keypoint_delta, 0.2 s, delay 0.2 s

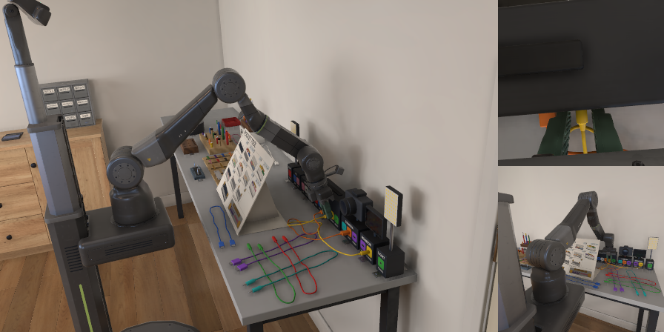R 229 770 1438, 26 96 8, 27 0 -96, 21. Base. Camera 1619, -3 37 93, 100 7 0

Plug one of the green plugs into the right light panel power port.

R481469490499500503505500505 B500500500
